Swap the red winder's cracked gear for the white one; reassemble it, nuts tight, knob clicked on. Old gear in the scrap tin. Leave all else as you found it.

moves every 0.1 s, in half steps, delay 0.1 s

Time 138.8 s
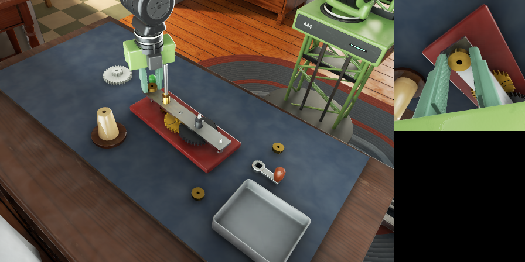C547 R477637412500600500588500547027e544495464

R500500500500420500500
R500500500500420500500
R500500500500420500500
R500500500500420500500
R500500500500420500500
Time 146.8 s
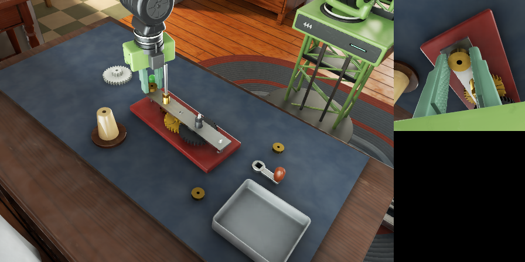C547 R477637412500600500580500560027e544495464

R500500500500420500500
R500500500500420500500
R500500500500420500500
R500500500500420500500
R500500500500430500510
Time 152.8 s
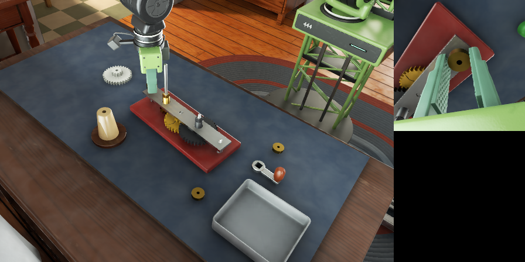C547 R477636412500600500482500598026e545495464

R500478500500502500500
R498458502500506500500
R491458504500524500500
R483476505500544500500
R476496505500560500500
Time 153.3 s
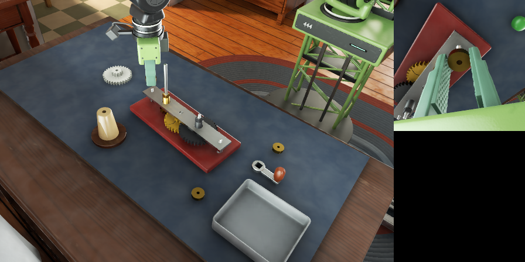C547 R476630413500600500490500600026e546492466

R472508507500568500500
R470518506500572500500
R470518506500574500500
R470516508500576502500
R472518509500576500500
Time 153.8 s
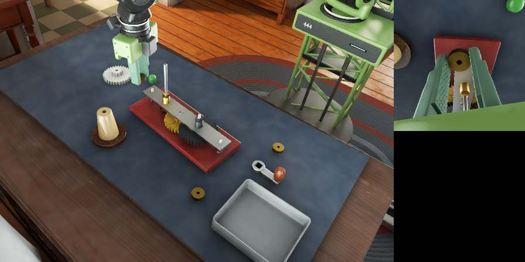C547 R469632415501600500551500586026e542496467

R472518507500574500500
R470518506500574500500
R470518508500576500500
R472516509500576500500
R472516507502574500500
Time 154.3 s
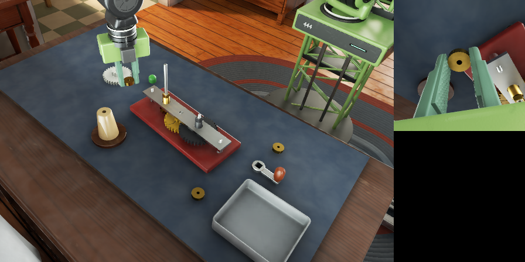C547 R461637417501600500595500532026e536501468

R472518507502570500500
R476528505500558500500
R483534505500544502500
R491540502500524502500
R498542502500508500500
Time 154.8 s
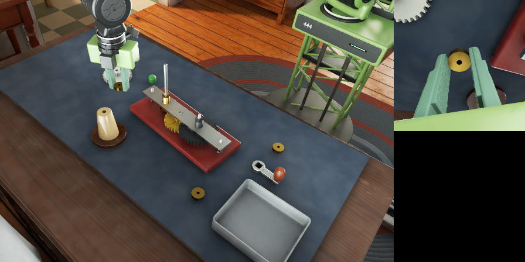C547 R455642418500600500597500477026e530507467

R500536500
R500522500
R500510500
R500504500500500500510
R500500500500500500509
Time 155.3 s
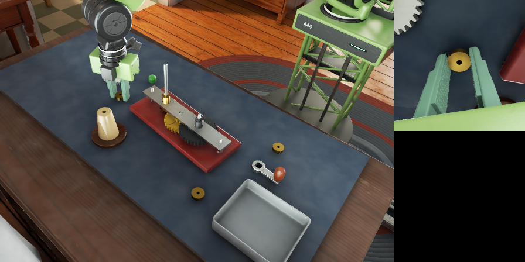C547 R454651418500600500596500471026e527512466

hold
hold
hold
hold
R500478500
R500452500
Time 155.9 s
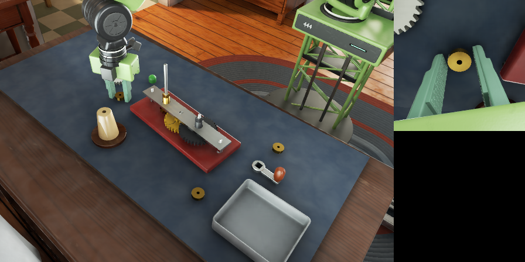C547 R454651419500600500596500471036e527512466

R500428500
R500422498500502500500
R505428485500514500500
R508440469500526500511
R514468450500540500500
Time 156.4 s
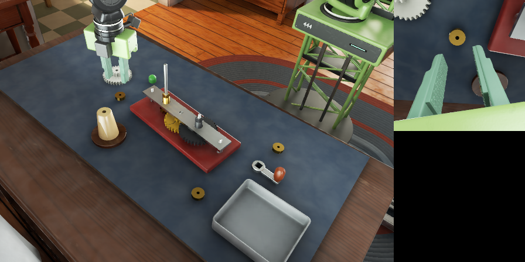C547 R455632416500600500593500464036e533503469

R517490436500554500500
R519502424500562500500
R522504423500566500500
R525502428500564500500
R525502438500562500500
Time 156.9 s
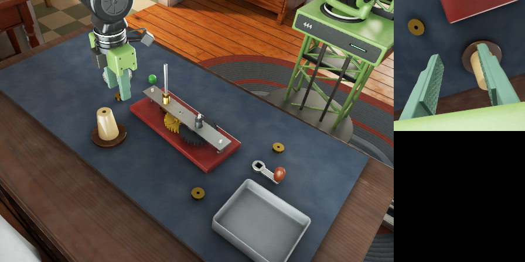C547 R460630398500600501561500421047e537505459

R530502451498562500500
R539504461498562500500
R548502473500562500500
R556502485500562500500
R562500496500562500500
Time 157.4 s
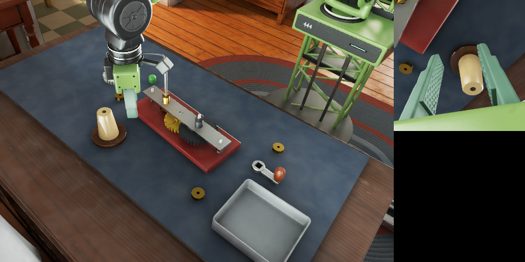C547 R470631387500600500508500400047e543506452

R566500507500560500500
R573502515500564500500
R580502518500568500500
R574500517500562500500
R560502514500552498500
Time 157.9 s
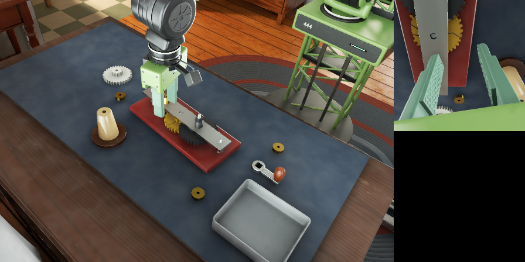C547 R490631389500600500450500414047e553496452

R545502511500538498500
R529500506500524500500
R514500503500512500500
hold
hold
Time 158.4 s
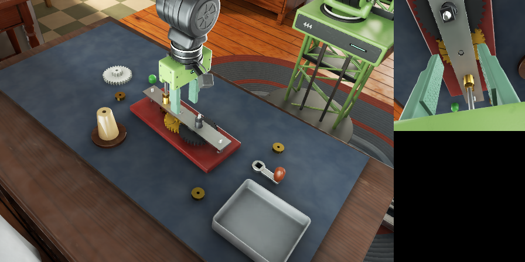C547 R498631391500600500429500430047e559491453

hold
R500500500
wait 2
R500518500
R500536500
R500542500
R502532500
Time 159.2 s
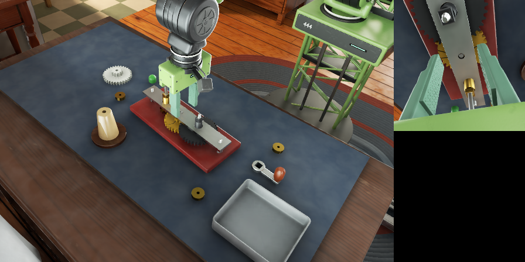C547 R498635391500600500429500429047e558493452

R502518500
R500508500
hold
R500500500500500500460
R500500500500500500460
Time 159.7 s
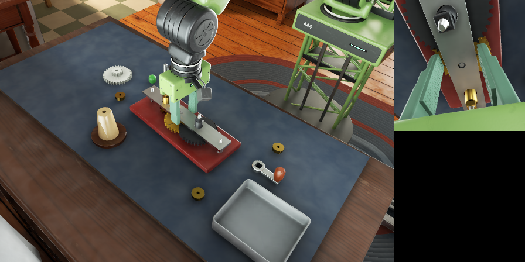C547 R499640391500600500429500429047e556495450

R500500500500500500460
R500500500500500500490
R500500500500500500490
R500500500500500500490
hold
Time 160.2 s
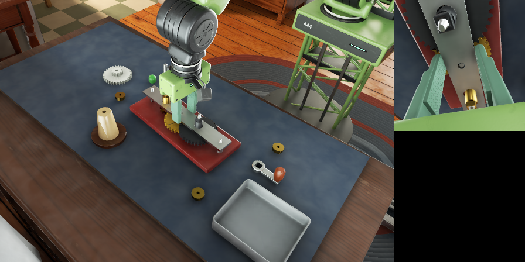C547 R499640391500600500429500429040e556495450

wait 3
R500476500
R500450500
R500424500
R498412500
R500406500
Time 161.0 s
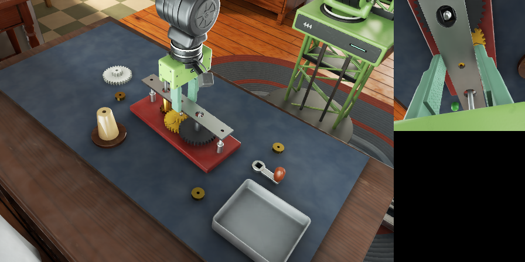C547 R498628391500600500429500429040e559491453

R500408500
R500414500
R500418500
R507436506
R512458511
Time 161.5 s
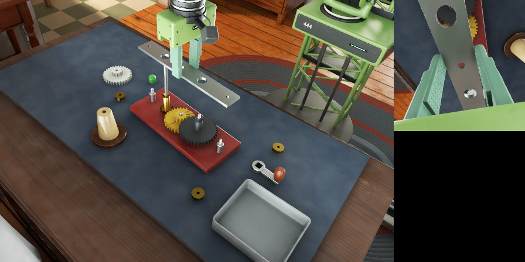C547 R499604391500600500429500429040e567481461

R518496520
R523530525
R530558533
R537574538
R542584543
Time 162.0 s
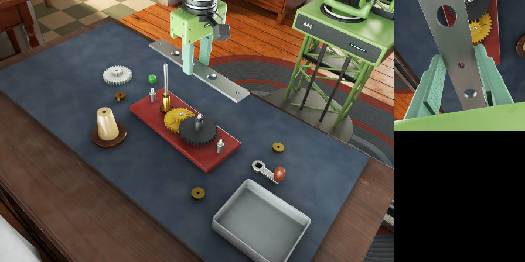C547 R505610398500600500429500429040e570477464

R546586546
R546586546
R544586544
R539588541
R534586535
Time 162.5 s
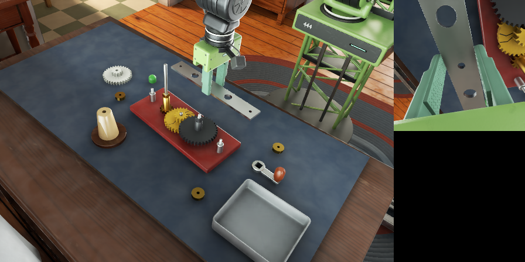C547 R517634410500600500429500429040e568479462

R520572520
R507554506
R502538500
R500524500
R500510500
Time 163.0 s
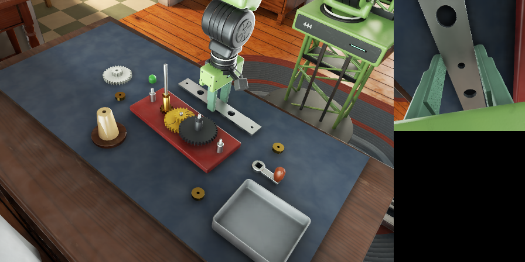C547 R521650414500600500429500429040e562487456

R498504500500500500510
R500500500500500500506
hold
R500498500
hold
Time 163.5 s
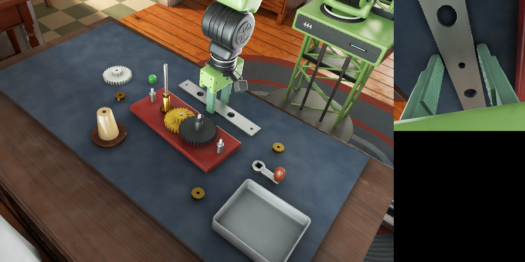C547 R521651414500600500429500429046e562488455

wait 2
R500476500
R498450498
R498426491
R492420478500500500480
R479432451
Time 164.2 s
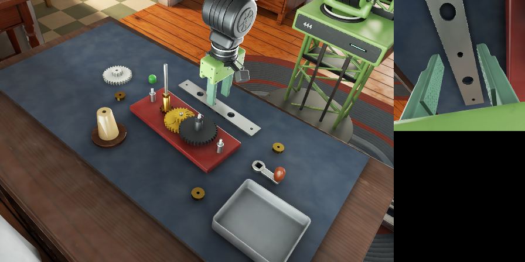C547 R520642413500600500429500429046e566482459

R467452422
R460472406
R460474406
R464480417
R471492431
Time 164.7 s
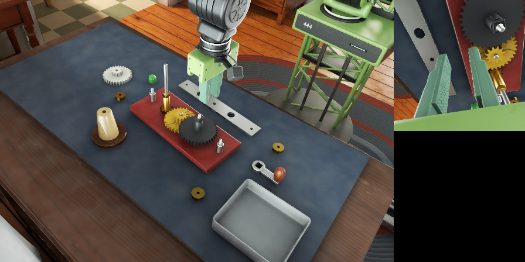C547 R512628393500600501429501429026e567484455

R481508453
R490524478
R495520493
R498508498
hold
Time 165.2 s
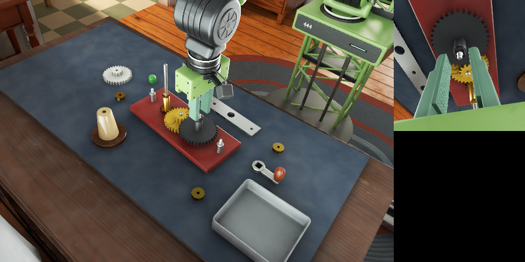C547 R507630383500600500429500429026e564491448

hold
hold
R500522500
R500544500
R500550500
R500536500
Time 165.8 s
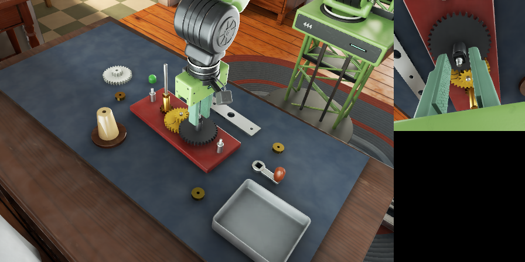C547 R507635382500600500429500429026e563494446

R500522500
hold
hold
R502498500500500500474
hold
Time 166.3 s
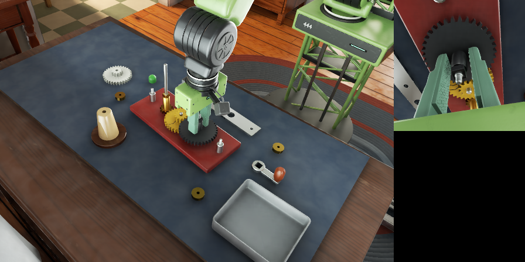C547 R507640382500600500429500429026e561496445

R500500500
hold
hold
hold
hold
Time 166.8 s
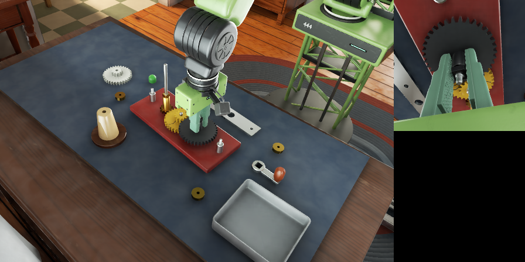C547 R507641382500600500429500429017e561496445

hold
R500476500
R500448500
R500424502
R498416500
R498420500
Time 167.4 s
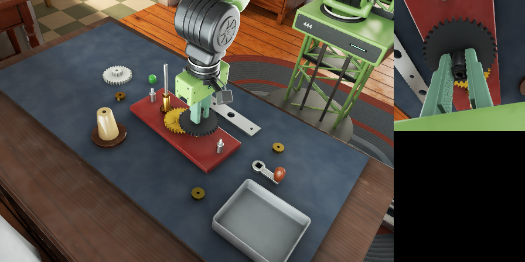C547 R507631382500600500429500429018e564491448

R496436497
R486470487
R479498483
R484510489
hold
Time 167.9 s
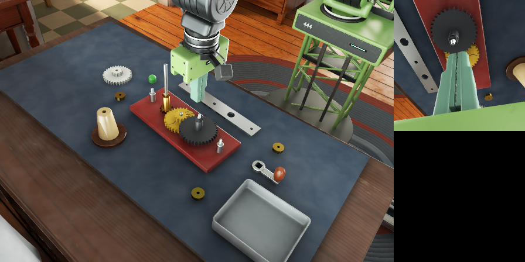C547 R505618380500600500429500429000e566488451

hold
hold
R504514503500500500526
R509530506
R513544509
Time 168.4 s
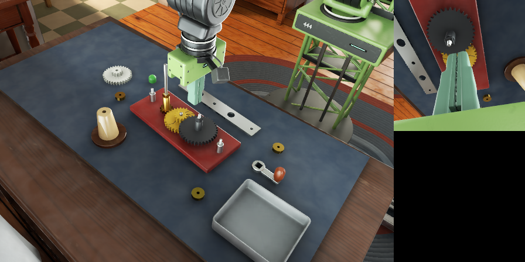C547 R504620380500600500429500429004e566489450

R512544511
R510538510
R507528506
R505514503
hold
